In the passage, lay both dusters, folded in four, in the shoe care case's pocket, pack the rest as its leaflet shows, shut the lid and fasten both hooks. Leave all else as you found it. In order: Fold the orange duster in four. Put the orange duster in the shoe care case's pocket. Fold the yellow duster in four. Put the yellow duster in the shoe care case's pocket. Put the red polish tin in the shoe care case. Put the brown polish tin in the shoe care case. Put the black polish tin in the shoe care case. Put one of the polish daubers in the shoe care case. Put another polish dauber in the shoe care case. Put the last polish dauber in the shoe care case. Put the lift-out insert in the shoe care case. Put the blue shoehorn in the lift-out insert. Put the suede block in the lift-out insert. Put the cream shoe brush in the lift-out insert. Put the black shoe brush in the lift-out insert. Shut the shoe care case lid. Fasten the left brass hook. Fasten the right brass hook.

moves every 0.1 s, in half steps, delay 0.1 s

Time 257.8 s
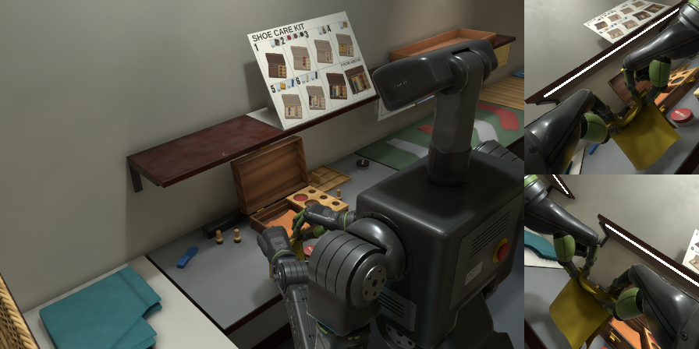C529 R511695518438573529434432531000t515534625i524549625m506550625r490543556l478542551e632677515 L495694504482573566518568429000t515465626i525452625m505451626r490457556l478458551e518701384

R492448507 L492446507e450492527
R495458503 L493458505
R499470502 L496472502
R500482500 L500482500500500500500
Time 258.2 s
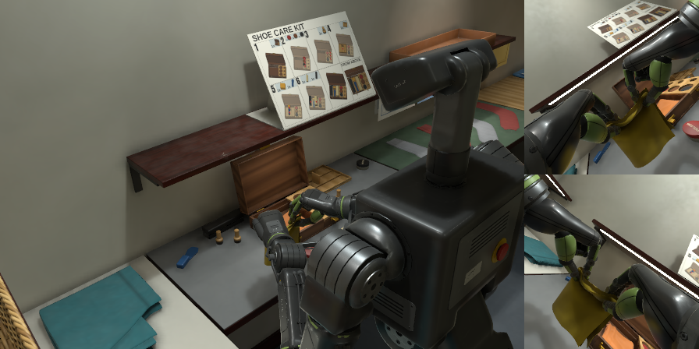C529 R510686520439574529433433531000t515534625i524549625m506550625r489543556l478542551e629672521 L494685506483574565519567428000t515465626i525452625m505451626r490457556l478458551e508700389

R500492500500500500500
hold
hold
hold
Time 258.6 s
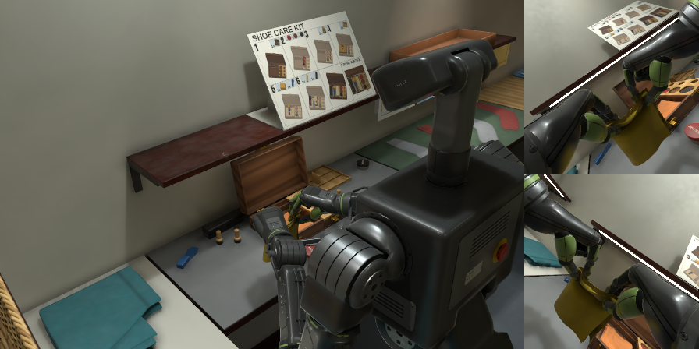C529 R510684520439574529433433532000t515534625i524549625m506550625r489543556l478542551e629671522 L494683506483574565519567428000t515465626i525452625m505451626r490457556l478458551e507700390

B501494500
L500498497 B504483500
B508470500
B510459500
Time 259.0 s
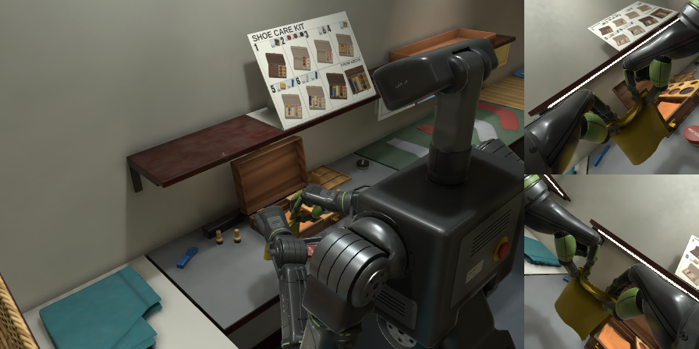C529 R512684523439574529433433531000t515534625i524549625m506550625r489543556l478542551e630671524 L496683508483574565519568429000t515465626i525452625m505451626r490457556l478458551e509700393

B512450500
B513447500
B513447499
B511451499
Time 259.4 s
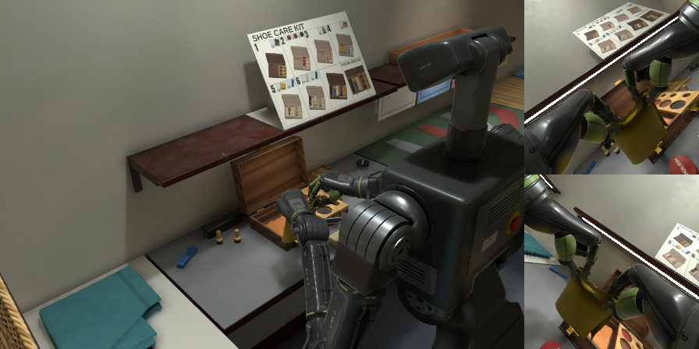C529 R527685543439574529433433532000t515534625i524549625m506550625r489543556l478542551e643671541 L510683528483574565519567428000t515465626i525452625m505451626r490457556l478458551e522700410

L496498492500500500500 B510458500
B508468500
B505480500
hold
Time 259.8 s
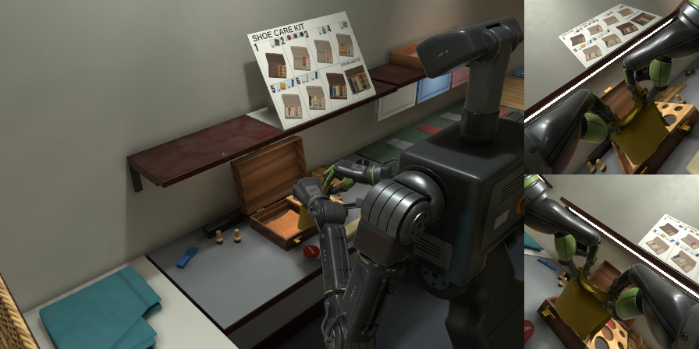C529 R537685557439574529433433532000t515534625i524549625m506550625r489543556l478542551e654671557 L521684542483574565519567428000t515465626i525452625m505451626r490457556l478458551e533700425

hold
hold
hold
hold
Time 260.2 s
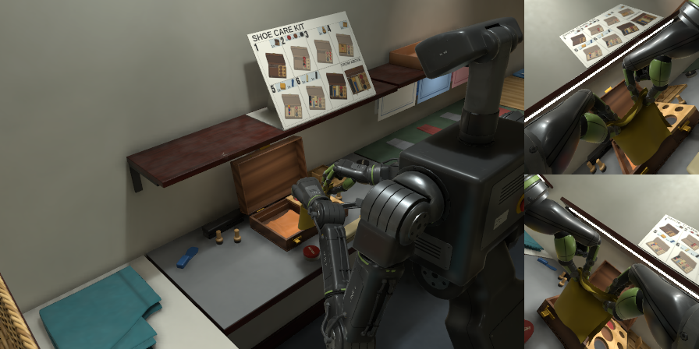C529 R536684556439574529433433531000t515534625i524549625m506550625r489543556l478542551e655672558 L520683541483574565519567428000t515465626i525452625m505451626r490457556l478458551e534700426

hold
hold
hold
hold
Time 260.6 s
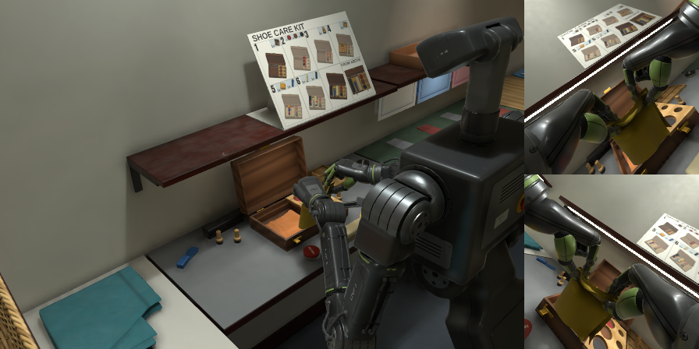C529 R537685557439574529433433532000t515534625i524549625m506550625r489543556l478542551e656671558 L521684543483574565519567428000t515465626i525452625m505451626r490457556l478458551e534700427

hold
hold
hold
hold
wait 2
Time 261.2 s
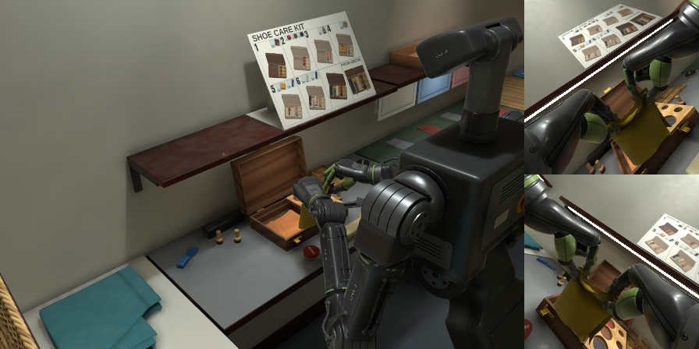C529 R537685557439574529433433532000t515534625i524549625m506550625r489543556l478542551e656671558 L521684542483574565519567428000t515465626i525452625m505451626r490457556l478458551e534700427

R492496504 L493498505
R482496513 L483496515
R470496525 L470496525
R460496534 L460498534
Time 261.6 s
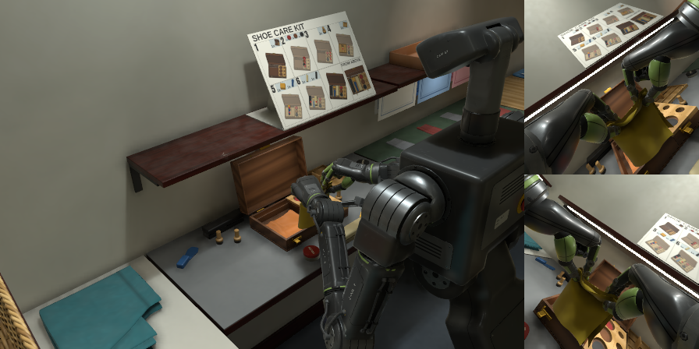C529 R535684559439574529433433532000t515534625i524549625m506550625r489543556l478542551e654671559 L519683544483574565519567428000t515465626i525452625m505451626r490457556l478458551e533700429

R456496539 L456496539
R456496539t501512497i498494498m499495498 L456496539
R454494538t501514496i498493498m499494497e459488516 L456494539
R454494538t501516495i497492497m499493496 L454494538
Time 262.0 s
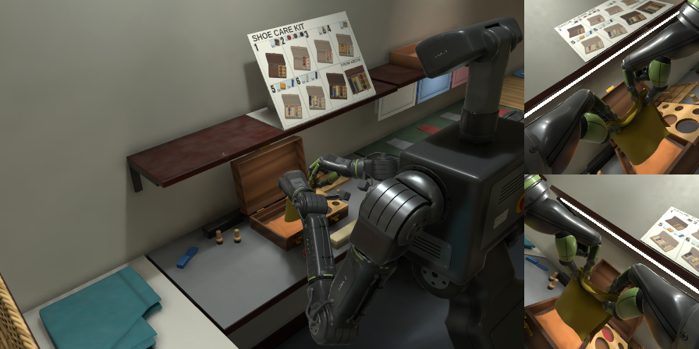C529 R526684567439574529433433532000t515534625i524549625m506550626r489543556l478542551e646670561 L509683553483574565519567428000t515465626i525452625m505451626r490457556l478458551e525697436

R456494539t501518493i497491496m499492495 L454496538
R457496537t502520493i497490496m499491495 L457498537
R464502532t502522492i497489496m500490495 L467504532
R472508529 L473508527
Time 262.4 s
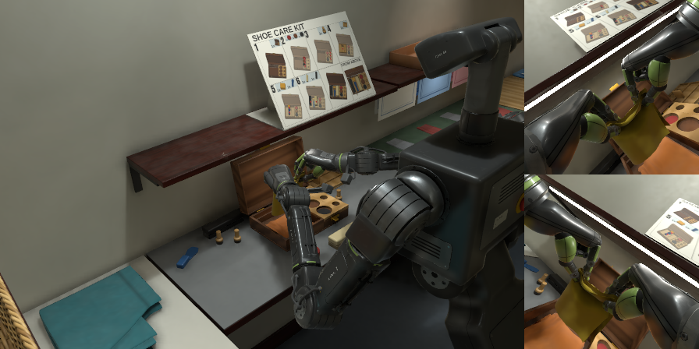C529 R515684577439574529433433532000t515534625i524548625m505549625r489543556l478542551e637668564 L499683562483574565519567428000t515465626i525452625m505451626r490457556l478458551e518693444

R477510525t502520493i496492496m500491495 L478512524
R480512522t500514496i497495498m498493497 L481514523
R481516521t500512496m498494497 L483516522
R482516519t500512497 L482514519
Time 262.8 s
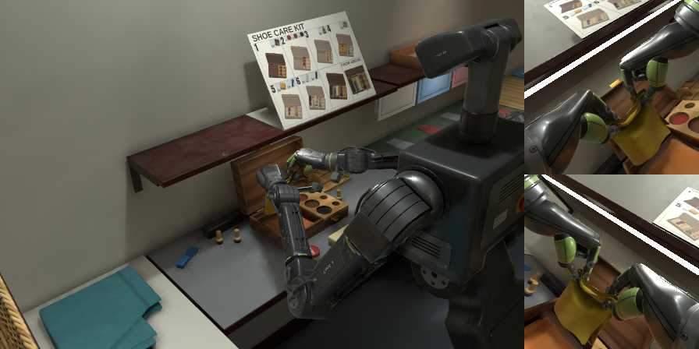C529 R510687583439574528433433532000t515534625i524548625m508549626r489543556l478542551e632668563 L494686568483574565519567428000t515465626i525452625m505451626r490457556l478458551e515690448

R486518517 L486518514
R490518510 L491520511
R496522505 L496522505
R499524502 L500524500
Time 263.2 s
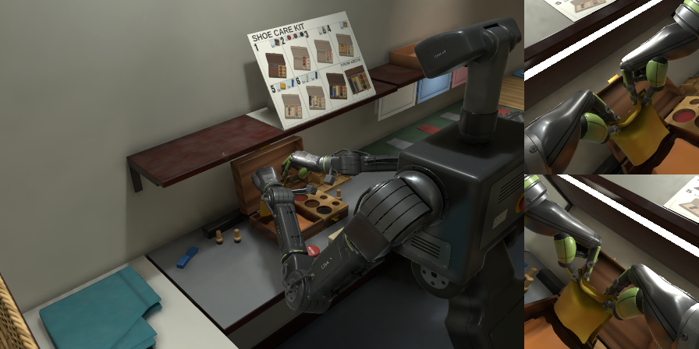C529 R506691587439574528433433532000t515534625i524548625m507549626r489543556l478542551e628670562 L490690572483574565519567428000t515465626i525452625m505451626r490457556l478458551e514689451

R498524499e493508492 L501526498
R500522500e493508492 L501524498
R502522497 L502522497
R506522492501500498500 L503522493
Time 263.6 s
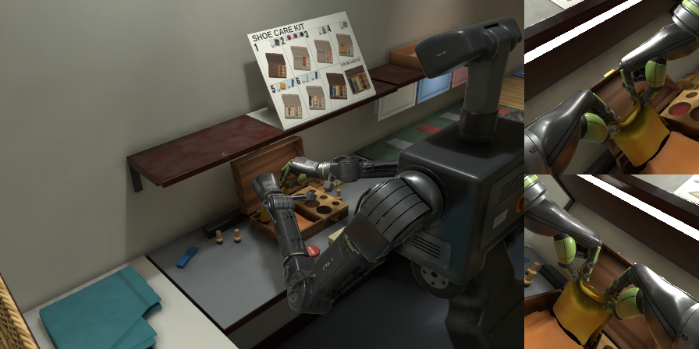C529 R506697587439574528433433532000t515534625i524548625m507549626r489543556l478542551e627672560 L490696573483574565519567428000t515465626i525452625m505451626r490457556l478458551e516689451

R509520489500500497500 L507520491498500499500
R510518488 L510520488
R511518486 L511520486497500500500
R510520485500500497500 L511518486497500500500
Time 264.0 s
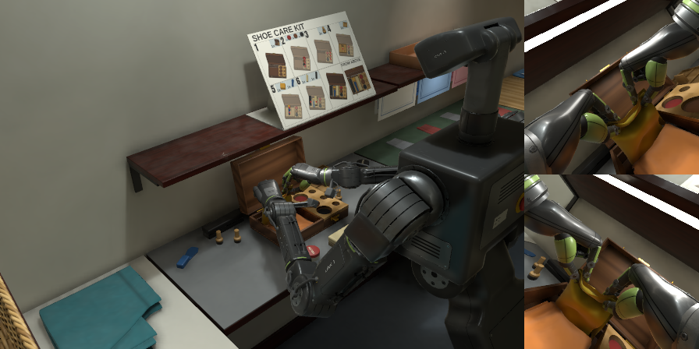C529 R507702586440575528432434532000t515534625i524548625m507549626r489543556l478542551e628675557 L491702571483575564520566428000t515465626i525452625m505451626r490457556l478458551e518691449

R511518486 L511518486
R511518486498500499500 L511518486498500499500
R512518484497500498500 L514516483497500500500
R514514483 L515514481497500500500
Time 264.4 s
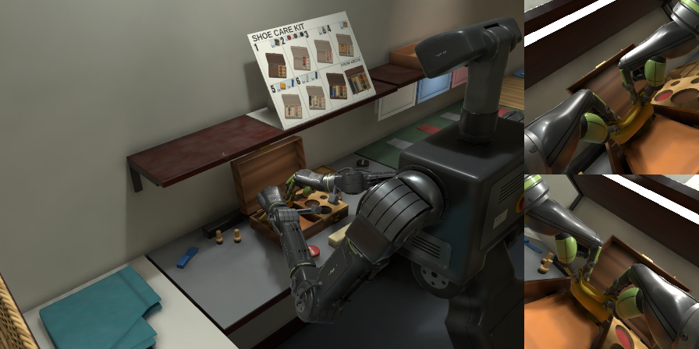C529 R510707583442576528431435533000t515534625i524548625m507549626r489543556l478542551e630678555 L494706568483576563520565427000t515465626i525452625m505451626r490457556l478458551e520693446

R515514481500500497500 L514512483
R515512481 L514514483498500499500
R515512481 L515514481497500498500
R514514483500500497500 L515514481
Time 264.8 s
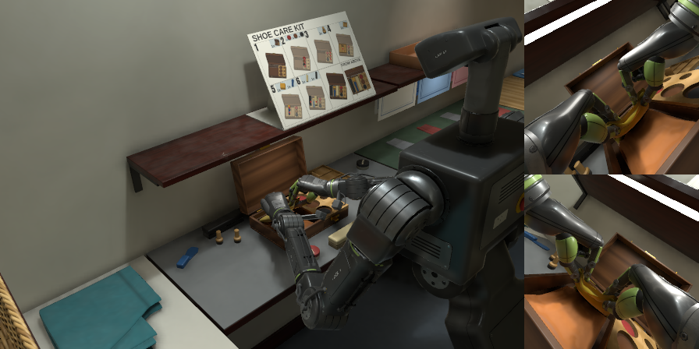C529 R513711579443577527430437533000t515534625i524548625m507549626r489543556l478542551e633680553 L497710565484577562520564426000t515465626i525452625m505451626r490457556l478458551e523695443

R514514483 L514512483497500500500
R514512483498500499500 L514512483
R511508486 L511508486
R507504491 L507504491
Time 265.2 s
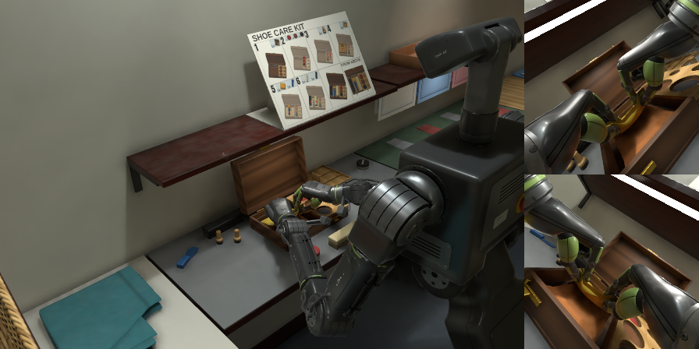C529 R516714575444578527429438533000t515534625i524548625m507549626r489543556l478542551e636682551 L500713561484578560520562424000t515465626i525452625m505451626r490457556l478458551e525696440

R504502495 L504500495
hold
hold
hold
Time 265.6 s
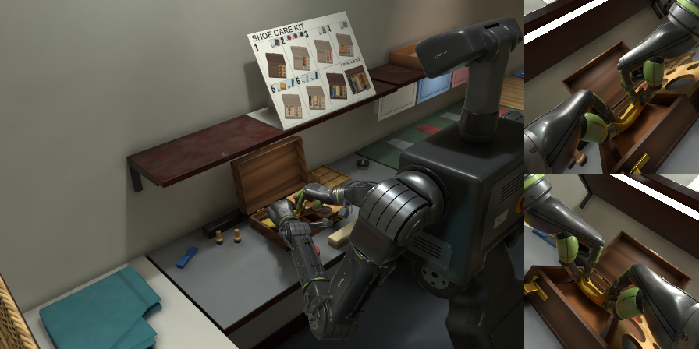C529 R517715574444578526429438534000t515534625i524548625m507549626r489543556l478542551e636683550 L501714560484578560520562424000t515465626i525452625m505451626r490457556l478458551e526697439

R502498497t501511497i499497499m498496498r500499501l500500501 L501500496t502477491i496508496m501509494r500501501l500500501
R505498497t500504498i500506501m499505499r500498504 L502500494t501489496i499498500m501498498r500502503l500500503
R507500495t500496499i500514501m499514500r500498507l501499504 L505500491t500502498i500487501m501487499r500502508l500501505
R509500492t500493500i500516501m500516500r500498508l501498504 L504498488t500507499i501483501m499484500r500501505l501502504
R512496492t500492500i500515500m500512500 L504496488t500511500i500483499m500486500l500501503
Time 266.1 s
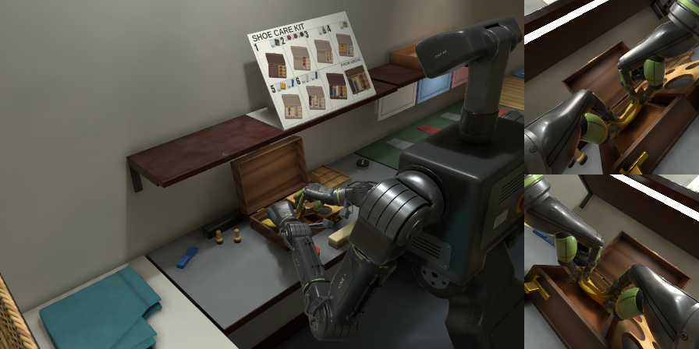C529 R517715574444579526429438534004t515535624i524553626m506555625r490541560l478541553e637683550 L501714559484578560520562424002t515464624i524448626m506446625r490459560l478458554e527697438

R512494492t500496500i500508499l500500502e510492510 L504494488t500507500i500491499m500493500r500500502
R512492492r500500501l500500502e508490509 L506494487t500502500m500498500l500500502
R512490492e509494505 L507492485i500501500r500500502
R512490492500500497500l500500502e511494506 L507488485498500499500m500501500r500500502
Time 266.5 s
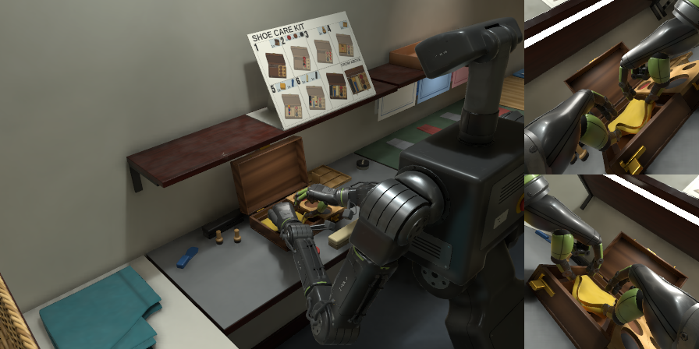C529 R520715572444578527429438533024t515527624i524566625m506567625r490540565l478540557e640682551 L502714557484579560520562424025t515473624i524433625m506433625r490459564l478460557e527698435

R513486490498500496500 L505486484l501500501
R513476490498500496500l501500501 L505476484496500499500r500501501
R514468488498500493500 L507468485491500498500
R516464490496500492500 L507462485490500497500l500501501
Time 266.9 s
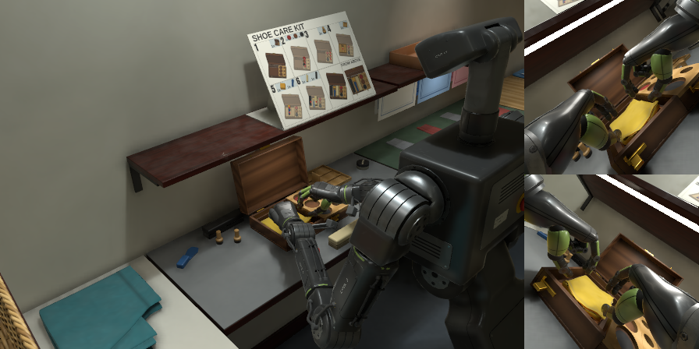C529 R522712571446580526428440534025t515527624i524567625m506567625r490540566l478540558e642680553 L503711554484580558521560423024t515473624i524434625m506434625r490459566l479460558e527698433

R516464490495500491500l500499501 L507462482490500497500
R516464490496500489500 L507464482491500498500
R514466488497498490500 L507466485491500498500
R512472492496498492500 L506472487493500497500
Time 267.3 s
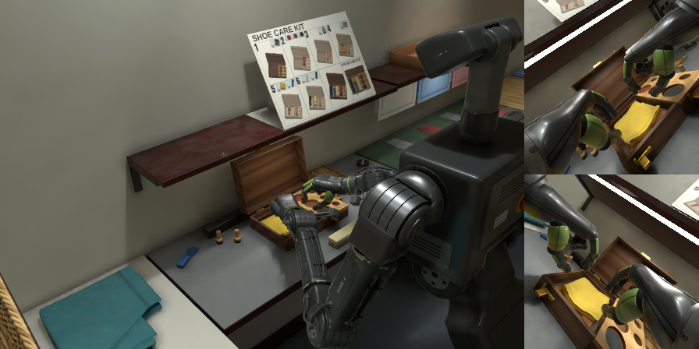C529 R526704569451584523424446536025t515527624i524567625m506567625r490540566l478539559e644673559 L505703550486584552522554419024t515473624i524434625m506434625r490460566l478461559e524697433

R508480493497500495500 L503478490
L502488494497502500500
R502496497
L501498498500500500500
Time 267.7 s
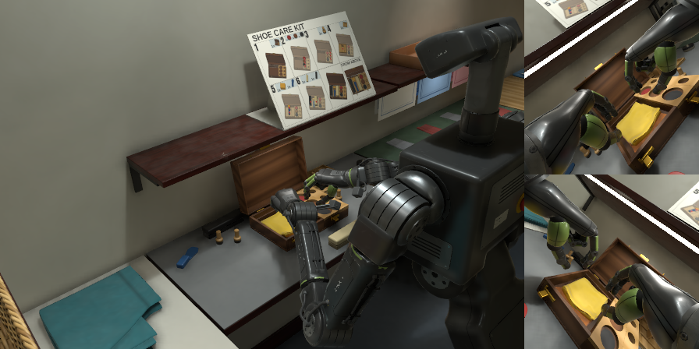C529 R528700567455587521422450537025t515527624i524567625m506567625r490540566l478539559e644670562 L506699548487586549522550416024t515473624i524434625m506434625r490460566l478461559e522696433

hold
L501498498500500500500t500506500i500493500m500493500
R506496502498500499500 L503498493496502499500t500518500i500481500m500482500
R514492508496502499500 L507500488491506498500t500522500i500478500m500478500
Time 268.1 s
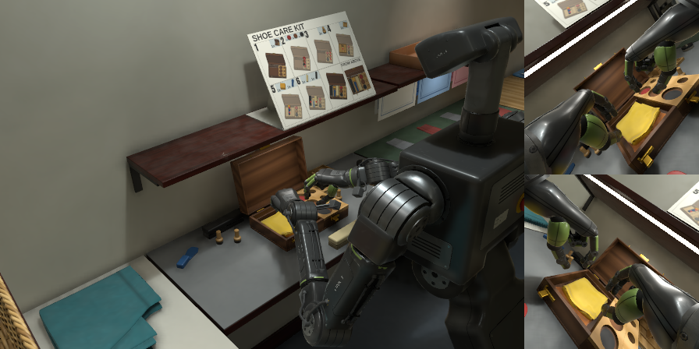C529 R528700567455587521422450537025t515527624i524567625m506567625r490540566l478539559e644670562 L506699548487587548522550416027t515474624i524432625m506432625r490460566l478461559e522696433

R525490517491504498500 L515504481486512499500i500485500m500485500
R535488523490504497500 L520508475480516499500
R538486526488504498500e533466516 L522506472477518497500
R540488527487506497500 L522506472475520496500
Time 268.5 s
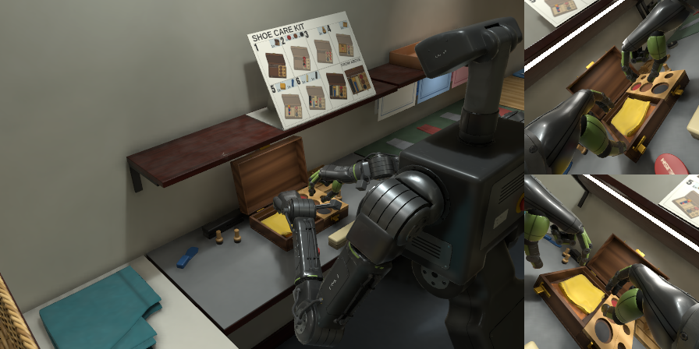C529 R533699571456588517422453541025t515527624i524567625m506567625r490540566l478539559e649666564 L509701544491591540515541410069t515495624i524411626m506411625r490460566l478461559e517694432

R540488527487506497500 L522508472477520497500
R537486527487504497500 L522508472477518497500
R537488530485504496500 L521510473477518497500
R536490532484504498500 L520512478480516497500
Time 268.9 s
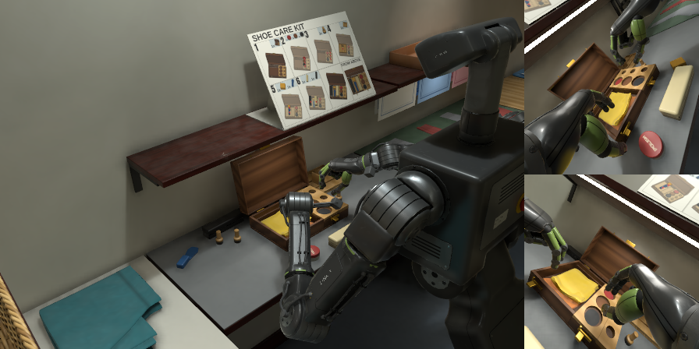C529 R542696577458590510423459549025t515527624i524567625m506567625r490540566l478539559e657659566 L514703537498597523503523403070t515496624i524411626m506411625r490460566l478461559e510690433

R535494536481506498500 L518520484483514499500
R533496539478506498500 L514524488486514502500
R530498542477506500500 L516526490487512500500
R528498542478506503500 L515528491489510501500
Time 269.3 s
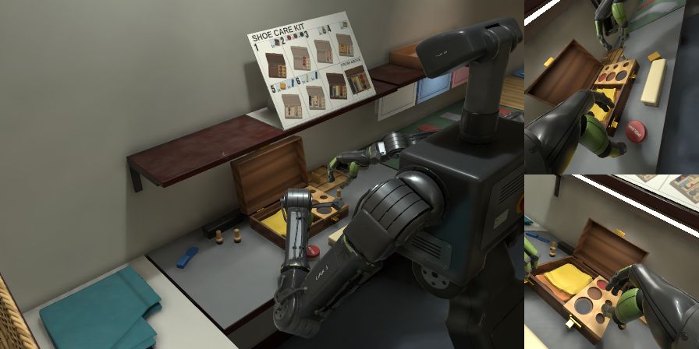C529 R549695585460592499424468557025t515527624i524567625m506567625r490540566l478539559e663651567 L518708533500600510491510401070t515496624i524411626m506411625r490460566l478461559e507688435

R527498540479504501500 L513528493492510501500
R526498538480504499500 L511526493492510501500
R519498533483506502500 L508522493494506501500
R513502528486506502500 L505520497497504500500
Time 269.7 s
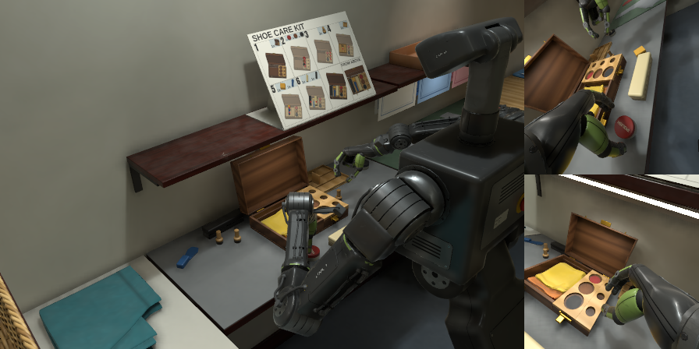C529 R555695594459590485427477564025t515527624i524567625m506567625r490540566l478539559e666645568 L521714532500600502484502401070t515496624i524411626m506411625r490460566l478461559e507688436

R510504523489504501500e496488505 L502520497
R507504521492504501500e493490505 L500520497
R505506522492504501500 L500520497
R505506519492504501500 L500518497
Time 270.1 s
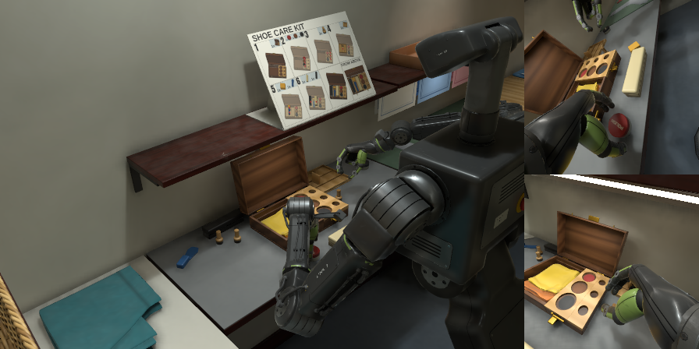C529 R558696600457588478430483569025t515527624i524567625m506567625r490540566l478539559e666642569 L521719531500600500482500402070t515496624i524411626m506411625r490460566l478461559e508688435

R506502515493502502500 L501514496
R504498508496502502500 L501508498
R502498504 L501504498
L500500497
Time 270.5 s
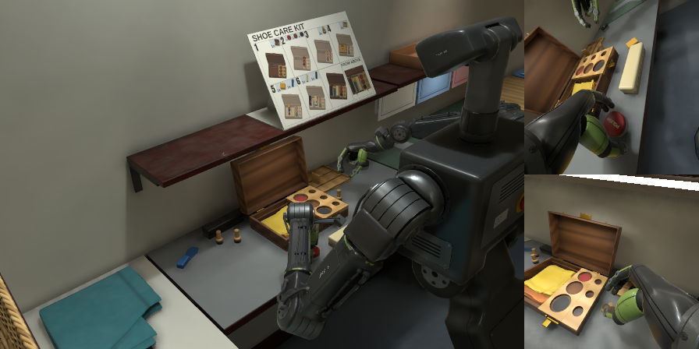C529 R559698603455586474431486571025t515527624i524567625m506567625r490540566l478539559e665643569 L521723531500600500482500402070t515496624i524411626m506411625r490460566l478461559e509689435

hold
hold
Lt500493500i500504500m500505500
hold
Lt500494500i500504500m500505500
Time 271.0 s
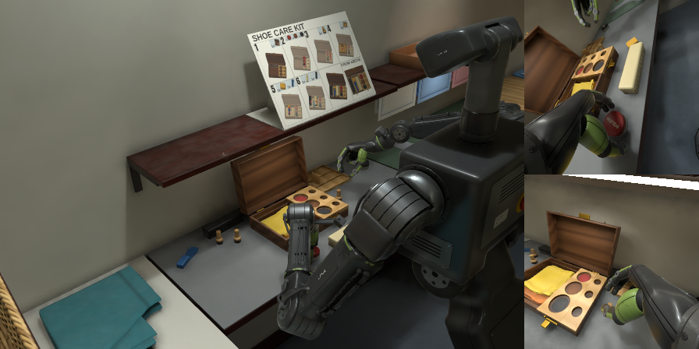C529 R559698604455586474432486571025t515527624i524567625m506567625r490540566l478539559e665643569 L521723531500600500482500402068t515495624i524412626m506412625r490460566l478461559e509689435

Lt500495500i500504500m500505500
Lt500496500i500504500m500505500
Lt500496500i500504500m500505500
Lt500496500i500505500m500505500
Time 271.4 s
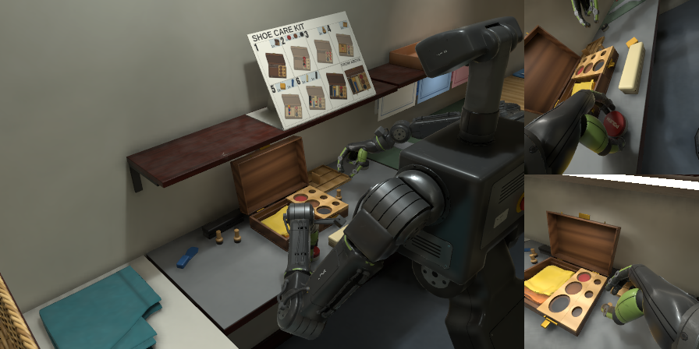C529 R559698604455586474432486571025t515527624i524567625m506567625r490540566l478539559e665643569 L521723531500600500482500402054t515487624i524417626m506419625r490460566l478461559e509689435

Lt500496500i500505500m500505500
Lt500496500i500505500m500505500
Lt500501500i500505500m500500499
Li500506500
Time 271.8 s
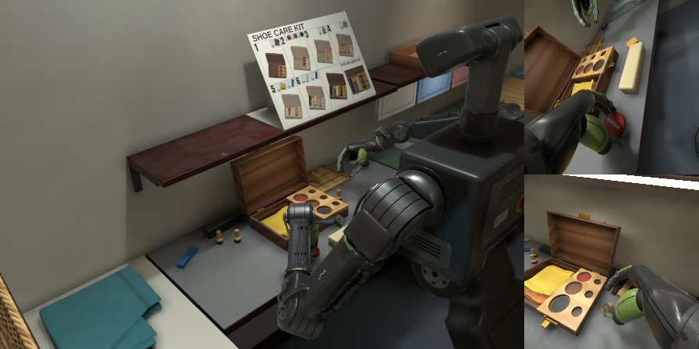C529 R559698604455586474432486571025t515527624i524567625m506567625r490540566l478539559e665643569 L521723531500600500482500402045t515484624i524423626m506424626r490460566l478461559e509689435

Lt500496500i500501500m500502500
Lt501489499i499502499m500505500r500499498l501500499
Lt501483498i499505499m500508499r500500497l501500497
Lr500500497
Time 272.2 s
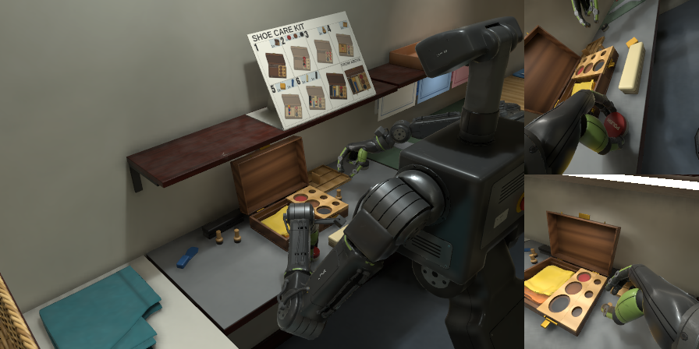C529 R559698604455586474432486571025t515527624i524567625m506567625r490540566l478539559e665643569 L521723531500600500482500402044t515484624i524425626m506425625r490460565l479461559e509689435

Lt501485497i499508499m500508498r500500497l501500497
Lr500500497
Lr500500497l500500498
Lm500508498r500500497l500500498
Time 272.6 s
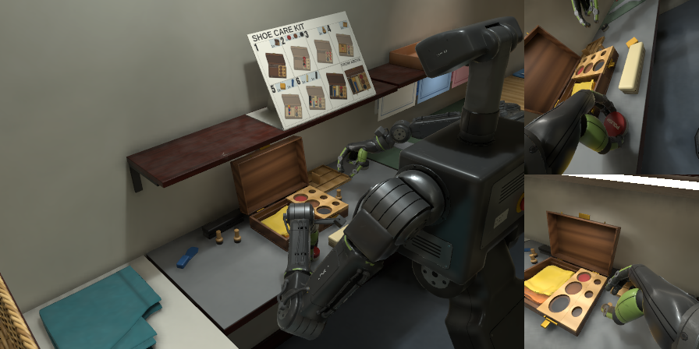C529 R559698604455586474432486572025t515527624i524567625m506567625r490540566l478539559e665643569 L521723531500600500482500402042t515483624i524425626m506425625r490460561l479461555e509689435

hold
Lr500499498l500499498
hold
hold
Lr499499499l500499499
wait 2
R500500497 L500494497r500499499l500499499
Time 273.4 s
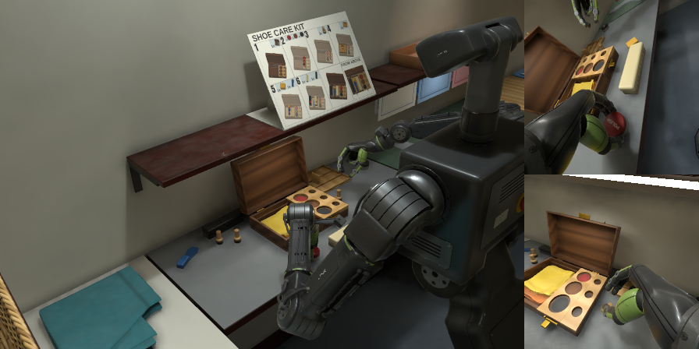C529 R559698604455586474432486571025t515527624i524567625m506567625r490540566l478539559e665643569 L521723531500600500482500402042t515483624i524425626m506425625r490459557l478459552e509689435

R500502497499500502500 L500488497
R500504497496500502500 L500480497
R501506498496500502500 L501474498
R501508498496498505500 L501472498
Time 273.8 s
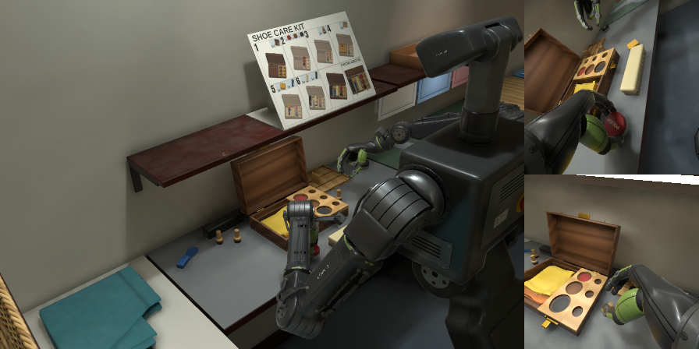C529 R559699604454585473432486572025t515527624i524567625m506567625r490540566l478539559e665643569 L521720531500600500482500402042t515483624i524425626m506425625r490458556l478458551e509689435

R500512497496498505500 L500470500500502500500
R500516497495500506500 L496464505500504500500
R500522497495500506500 L494460508500506500500
R498526499495498506500 L494458508500508500500
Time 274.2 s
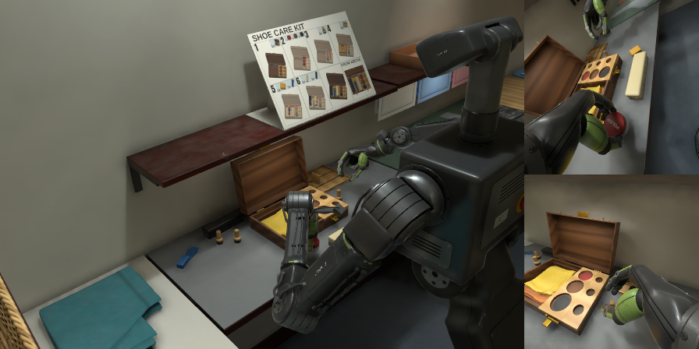C529 R559702603451582469432486572025t515527624i524567625m506567625r490540566l478539559e665646569 L521713532500600500480500402042t515483624i524425626m506425625r490458556l478458551e507687437

R501526498495498506500 L495456509501510498500
R501518498496500505500 L497464507501508498500
R501512498498500503500 L498476503500504500500
R500504497 L498488499
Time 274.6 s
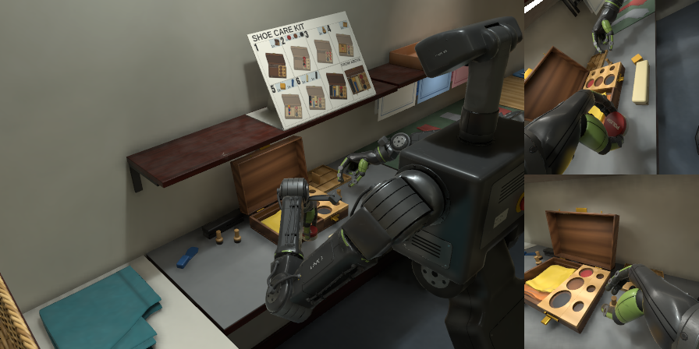C529 R559708604448578466431486571025t515527624i524567625m506567625r490540566l478539559e664652567 L520706535500600501474501403042t515483624i524425626m506425625r490458556l478458551e504684442

hold
hold
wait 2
B501499500
B505493500
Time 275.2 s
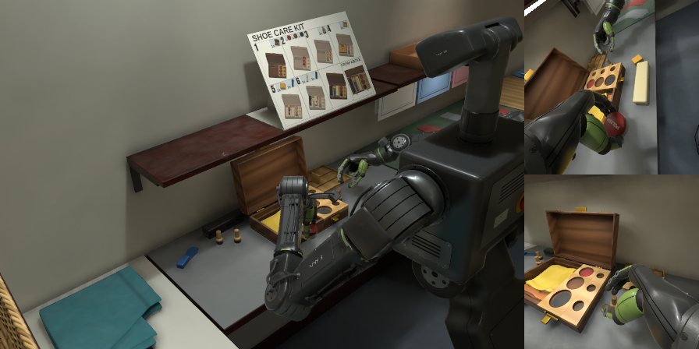C529 R559708603448578466431486571025t515527624i524567625m506567625r490540566l478539559e663653567 L520705535500600500474500403042t515483624i524425626m506425625r490458556l478458551e503683442

B513483500
B522471500
B528461500
B533455500
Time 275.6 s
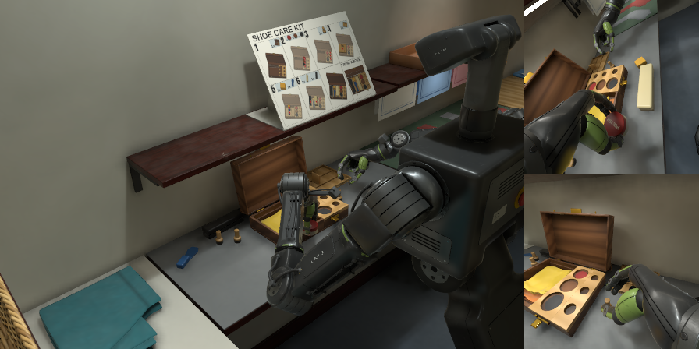C529 R560707610448579466431485571025t515527624i524567625m506567625r490540566l478539559e665653575 L521705542500600501474501403042t515483624i524425626m506425625r490458556l478458551e505683451

Lt500485498i500507499r500499499 B534454500
B532457501
B528463501
B521472500
